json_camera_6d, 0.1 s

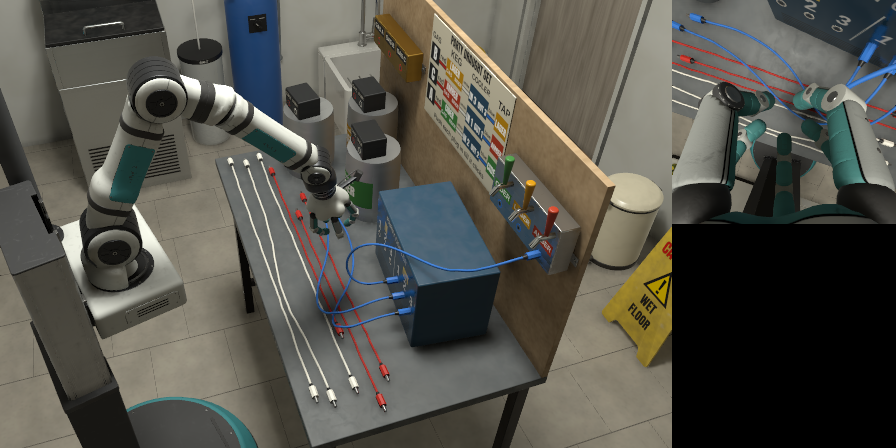R -2 -2 1762, 18 52 84, -30 84 -46, 41, tips 0 -29 146, 28 -9 146, 17 23 146, -17 23 147, -28 -9 146. Base. Camera 1452, 0 -74 -68
{"arm": {"position": [-0.002, -0.002, 1.762], "rotation": [0.939, 0.167, -0.301, -0.296, 0.838, -0.458], "gripper": 0.041, "thumb": [0.000, -0.029, 0.146], "index": [0.028, -0.009, 0.146], "middle": [0.017, 0.023, 0.146], "ring": [-0.017, 0.023, 0.147], "little": [-0.028, -0.009, 0.146]}, "base": [0.000, 0.000, 0.000]}

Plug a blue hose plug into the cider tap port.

{"arm": {"position": [-0.035, -0.004, 1.813], "rotation": [0.984, 0.074, -0.163, -0.153, 0.821, -0.551], "gripper": 0.041, "thumb": [0.000, -0.028, 0.146], "index": [0.028, -0.009, 0.146], "middle": [0.017, 0.023, 0.147], "ring": [-0.017, 0.023, 0.147], "little": [-0.028, -0.009, 0.146]}, "base": [0.000, 0.000, 0.000]}
